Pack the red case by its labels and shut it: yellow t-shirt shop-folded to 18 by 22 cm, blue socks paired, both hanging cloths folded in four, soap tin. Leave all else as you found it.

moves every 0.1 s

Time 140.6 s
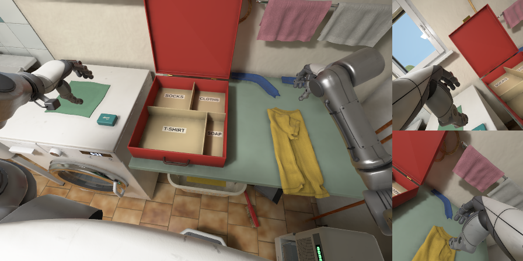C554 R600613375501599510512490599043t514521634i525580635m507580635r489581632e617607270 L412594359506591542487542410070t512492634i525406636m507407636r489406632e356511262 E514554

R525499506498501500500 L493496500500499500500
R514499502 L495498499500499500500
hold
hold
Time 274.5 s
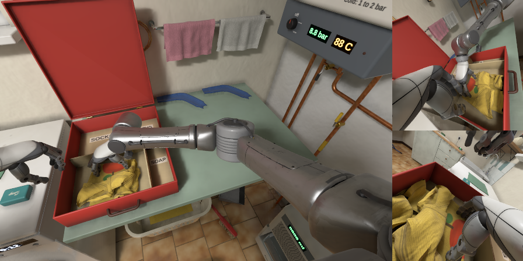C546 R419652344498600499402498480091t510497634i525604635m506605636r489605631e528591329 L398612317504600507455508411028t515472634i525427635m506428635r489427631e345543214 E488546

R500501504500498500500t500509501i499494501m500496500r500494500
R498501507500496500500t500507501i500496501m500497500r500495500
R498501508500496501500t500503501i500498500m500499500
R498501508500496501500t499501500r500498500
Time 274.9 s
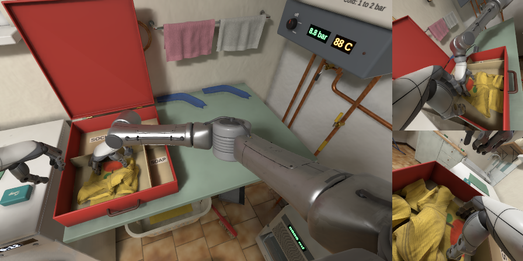C546 R418652347498600499403498476083t511502635i525600636m506601635r489599631e525590329 L398612317504600507455508411028t515472634i525427635m506428635r489427631e345544214 E488546

R498501508500496500500t499500500
R498501507500497500500t500499499i500501499
R500501504500498501500
R501501501t500499500r500499500
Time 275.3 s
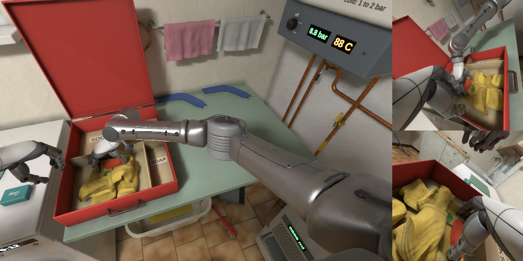C546 R417652349498600499404498472085t510500634i525601635m507601635r489598631e522588328 L398612317504600507455508411028t515472634i525427635m506428635r489427631e346544214 E488546

Ri500499500m500499500r500498500
Rt500501500
Rr500498500
hold
hold
hold
hold
Rm500499500
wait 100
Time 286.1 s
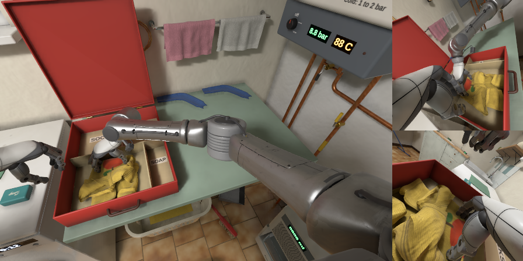C546 R417653350498600499404497472085t510500634i525600635m507601635r489595631e522588328 L398612317504600507455508411028t515472634i525427635m506428635r489427631e345543214 E488546

R502486499500501500500
R503472499500503500500t500507501i499496501m500497500e507486510
R503468497500506501500t501518501i499490501m500494500r500499500
R504472496500508501500t501530498i499483500m500491499
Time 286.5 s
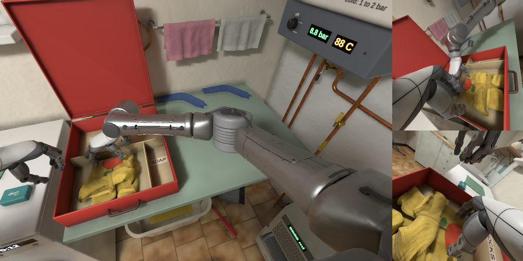C546 R417642349497600499402497478068t512511635i524594636m507597635r489595631e526584331 L398612317504600507455508411028t515472634i525427635m506428635r489427631e346543214 E488546

R506480495500512501500t501530496i499483499m500490499r500498500
R506487493500515502500t498489499i501506499m500499500r500497500
R507492491500517502500t497482501i501509500m500499501r500495500
R508494490500517502500t497484501i501506500m500497501r500495500
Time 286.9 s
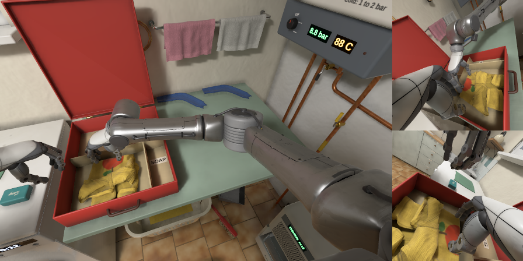C546 R420637346495600501400495501065t512512634i525593636m507592635r489591631e533586333 L398612317504600507455508411028t515472634i525427635m506428635r489427631e345543214 E488546

R508495489500517503500t500501500i500496500r500495500
R509495489500517503500i500496500m500495500r500495500
R509496488500517502500t501505500i500495500m500495500r500496500
R508498488501516502500t501504500i500494500m500495500r500495500
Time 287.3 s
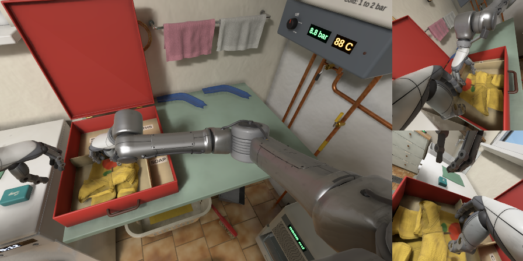C546 R423635342492600502404491526054t513516634i525587636m507585635r489585631e539594330 L398612317504600507455508411028t515472634i525427635m506428635r489427631e345543214 E488546

R507499488501516502500t501504500m500495500r500495500
R507499488501517502500t501504500i500495500m500495500r500495500
R508500488501517502500t501504500i500495500
R508501488501517502500t500502500i500498500m500499500
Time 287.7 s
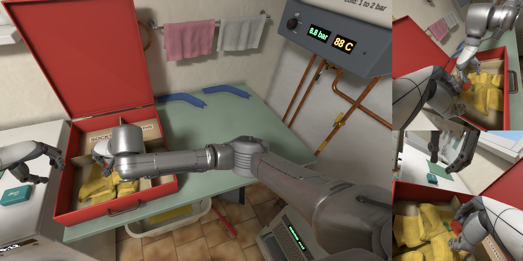C546 R425635338489599506414488549043t514521634i525580636m507579635r489580631e540604324 L398612317504600507455508411028t515472634i525427635m506428635r489427631e345543214 E488546

R508503487501517501500t501510498i500494499m500497499
R507504487502516501500t500501500i500499500m500499500e494516485
R507506488502516501500t500504500i500497500m500498500e492515485
R506507489501517501500t499497500i500501500m500501500e491515483
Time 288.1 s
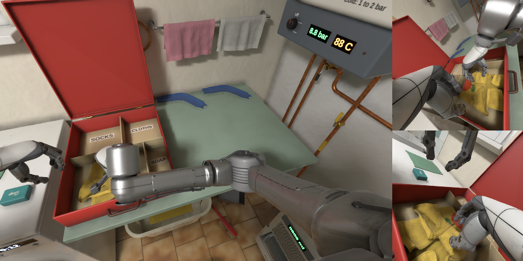C546 R428638333489599511429485569037t514525634i525577635m507578635r489580631e538612317 L398612317504600507455508411028t515472634i525427635m506428635r489427631e345543214 E488546

R504508492501516501500t500498500i500501500m500501500
R503509495502514501500
R502512497501509500500
R501513499501503500500
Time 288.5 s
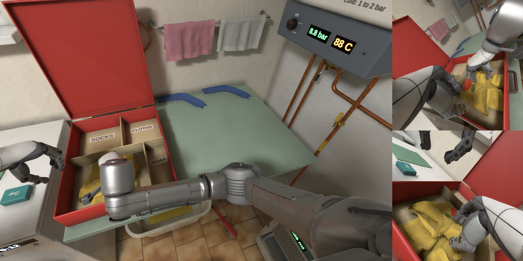C546 R429642331490599514442483580040t514523634i525579635m507579635r489580631e535618311 L398612317504600507455508411028t515472634i525427635m506428635r489427631e345544214 E488546

R501509499
hold
hold
hold
R501503499
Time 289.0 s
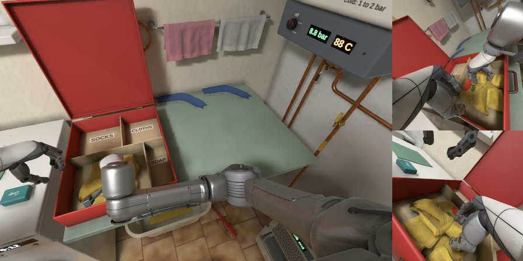C546 R429644331490598514442482579040t514523634i525579635m507579635r489580631e536619310 L398612317504600507455508411028t515472634i525427635m506428635r489427631e345544214 E488546

R501508499
R501509498
R500508498
hold
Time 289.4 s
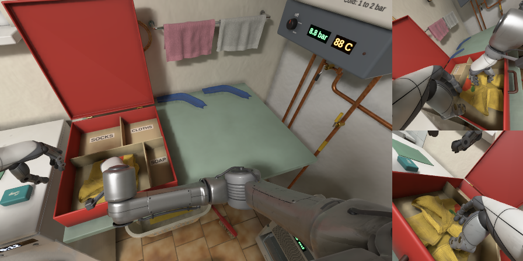C546 R428648331490598514442483579040t514523634i525579635m507579635r489580631e536620308 L398612317504600507455508411028t515472634i525427635m506428635r489427631e345544214 E488546

R501501499
hold
Rt500503500i500497500m500497500r500497500
Rt500505500m500499500r500494500
R501499500t501513498i500493499m500497499r500494500
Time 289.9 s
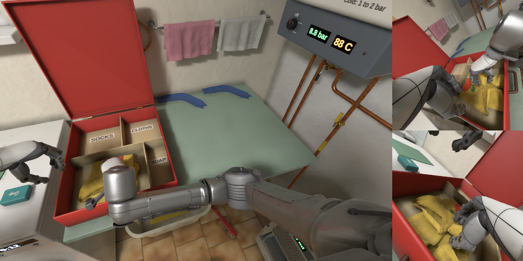C546 R428649331490598514442483579035t515526634i525576635m507577635r489576631e536620308 L398612317504600507455508411028t515472634i525427635m506428635r489427631e345544214 E488546

Rt502520495i499489497m500494498r500495500
Rt501519494i499489497m500493498r500496500
Rt500513496i499491498m500494499r500496500
R501499500t499507499m500496500r500496500
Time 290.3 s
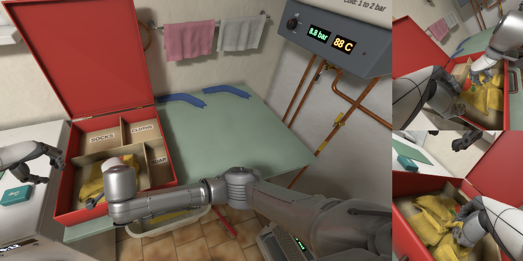C546 R428649331490598514442483579006t518545629i524564633m507570633r489570631e536620308 L398612317504600507455508411028t515472634i525427635m506428635r489427631e345544214 E488546

Rt499504500i500496500m500497500r500496500
Rt499504499i500495499m500496500r500496500
R501499500t499505499i500494499m500496500r500496500
Rt499506498i499494498m500496499
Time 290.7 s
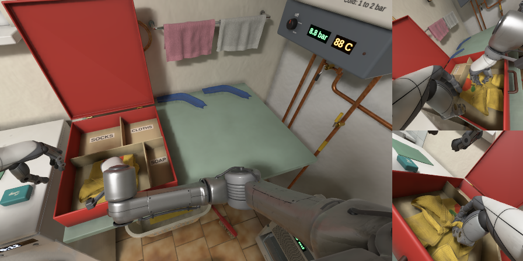C546 R428649331490598514442483579003t518546630i524564634m507566634r489566631e536620308 L398612317504600507455508411028t515472634i525427635m506428635r489427631e345544214 E488546

Rt499507498i499493498m500496499r500497500
Rt500508497i499492498m500496499r500497500
R501499500t500508498
Rt500508498
Rt500509497i499491497m499497500r500498500
Rt500510496i499490497m499496499
Rt500510496r500498500
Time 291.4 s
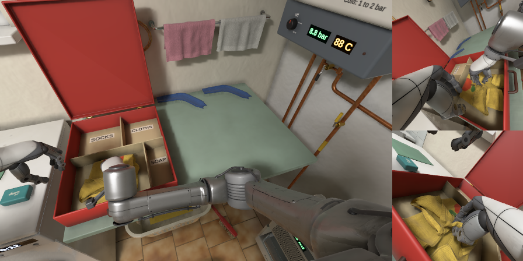C546 R428649332490598514442483579002t518546631i524564635m506563634r489561631e536620309 L398612317504600507455508411028t515472634i525427635m506428635r489427631e345544214 E488546

Rt500510496m500496499
Rt500511496i499489497m500496499r500498500
R501498499t500511496
R502493499501499501500t500512495i499489496m500495498
R503488498503499502500t501513495i498489496r500498500e504497505
R505486497504498503500t501513495
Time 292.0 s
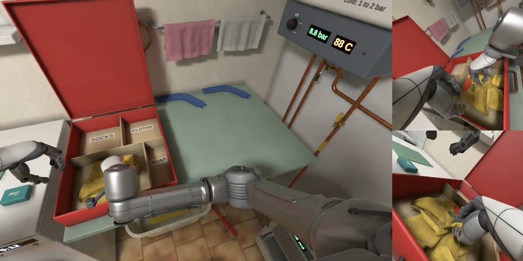C546 R429646332488598516441480578001t518545632i525563635m506562634r489559632e537620309 L398612317504600507455508411028t515472634i525427635m506428635r489427631e345544214 E488546

R507486496504497503500t501513495
R509487496503496503500t501513495i499488496
R510489495503494503500t501513495m500495499
R512492495503492503500t501513495
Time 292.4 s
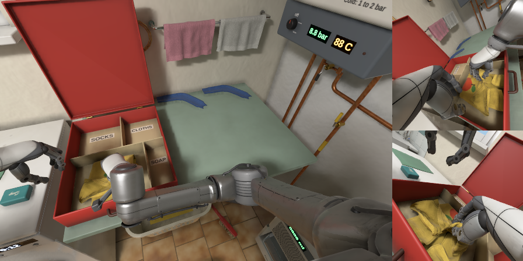C546 R431641330483596520437473573000t518546632i525563635m506562634r489559632e542619311 L398612317504600507455508411028t515472634i525427635m506428635r489427631e345544214 E488546

R513494494502492502500t501513495
R513495494501493501500t501514495m500495498r499498500
R512496494501494501500t501514495i498488496
R510498495501495501500t501514495
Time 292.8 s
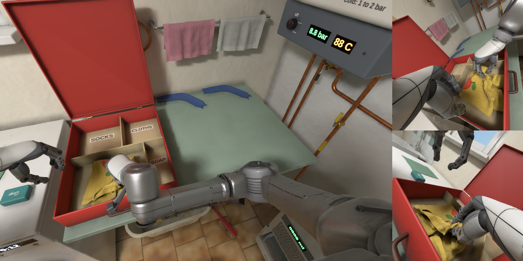C546 R436639328478595521430470565000t518546632i525562636m506561635r488558632e550619313 L398612317504600507455508411028t515472634i525427635m506428635r489427631e345544214 E488546

R508499496500497501500t501514494i498487495m500494497
Rt501515494m500494498
R502499499t501515494
Rt501515494
Rt501515494r501498499
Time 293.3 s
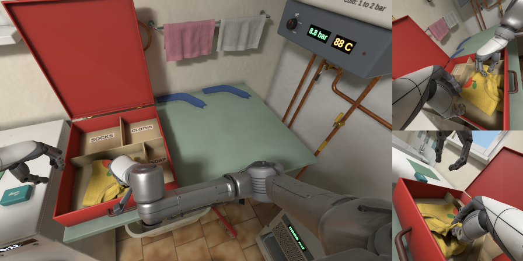C546 R438639327477595520429470564000t518545632i526562636m507561635r489557632e553619313 L398612317504600507455508411028t515472634i525427635m506428635r489427631e345544214 E488546

Rt501515494m499494497
Rt501515494
Rt501515494r500499500
Rt501515494
Rt501515494
Rt501515494
Rt501515494
Rt501515494
Rt501515494
Rt501515494
Rt501515494
Rt501515494
Rt501515494
Rt501515494
Rt501515494
Rt501515494
Rt501515494
Rt501515494
Rt501515494
Rt501515494
Rt501515494
Rt501515494
Rt501515494
Rt501515494
Rt501515494
Rt501515494
Rt501515494
Rt501515494
Rt501515494
Rt501515494
Rt501515494
Rt501515494
Rt501515494
Rt501515494
Rt501515494
Rt501515494
Rt501515494
Rt501515494
Rt501515494
Rt501515494
Rt501515494
Rt501515494
Rt501515494
Rt501515494
Rt501515494
Rt501515494
Rt501515494
Rt501515494
Rt501515494
Rt501515494
Rt501515494
Rt501515494
R503501499499497499500t501515494
R505505498497493496500t501515494e506488513
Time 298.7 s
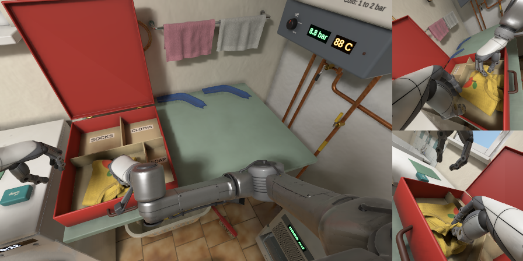C546 R438640327478596518427472562000t518545632i526562636m506561635r489556632e554619313 L398612317504600507455508411028t515472634i525427635m506428635r489427631e345544214 E488546

R506509497496489493500t501515494e506483517
R506511498495488492500t501515494
R504510498494488493500t501515494
R503510499495488493500t501516494
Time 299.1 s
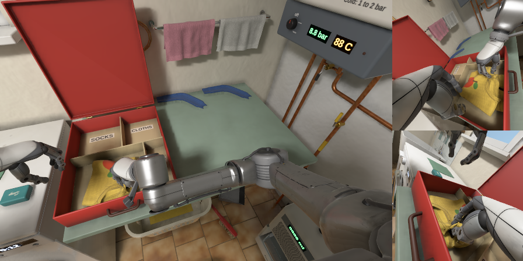C546 R440645326487599508414484549000t518545632i526561635m506561635r489556632e556612320 L398612317504600507455508411028t515472634i525427635m506428635r489427631e345544214 E488546

R503509499497489494500t501516494
R502507500498492495500t501516494
R502504499498495497500t501513495i497489496m500496498r500501500
Rt499502498i498497498m500501499r500507500
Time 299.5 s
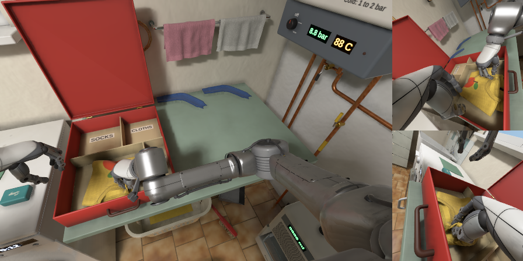C546 R441648325492600504409492540000t518546633i525562635m506561635r489556632e556607324 L398612317504600507455508411028t515472634i525427635m506428635r489427631e345544214 E488546

R501499499t498490501i499506500m500508500r500512500
Rt497485502i500509500m500510501r500508499
Rt497484502i501510501m500509501r500509500
Rt499492501i500505500m500504500
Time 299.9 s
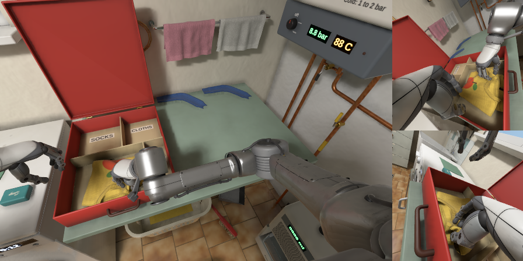C546 R441648325492600503409492540024t515531634i525571636m506571636r489568631e556607324 L398612317504600507455508411028t515472634i525427635m506428635r489427631e345544214 E488546

hold
Rr500502500
hold
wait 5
R502492500500498499500
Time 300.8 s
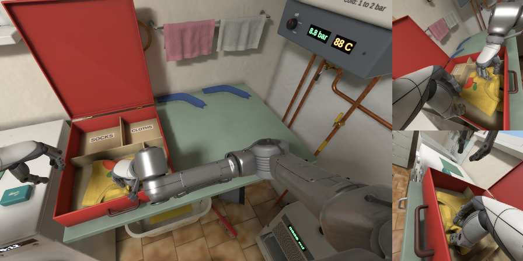C546 R441647325492600503409492540025t515530634i524571635m506571635r489571631e556607324 L398612317504600507455508411028t515472634i525427635m506428635r489427631e345544214 E488546

R503479501499495498500
R502469503499492498500
R502466505499490498500
R501467509499488498500e499460523
